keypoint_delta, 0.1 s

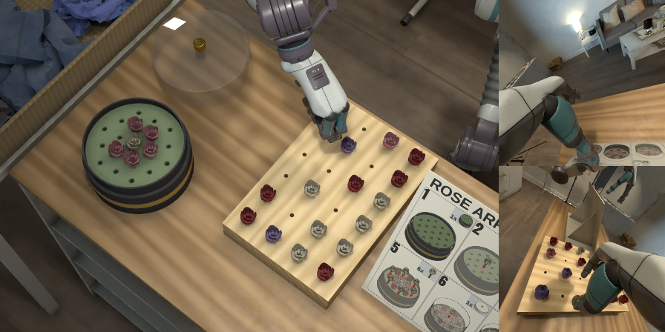R 104 1305 758, -1 100 -1, 49 -1 -87, 29, tips 21 24 153, 22 92 155, 9 55 92. L 387 1146 290, 0 100 0, 30 0 95, 119, tips 21 13 152, 30 -130 154, 6 -130 154. Camera 1441, -2 89 45, 100 3 0

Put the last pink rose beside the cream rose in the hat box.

R538505497499500492507500509t500500500m500500500 L500500500
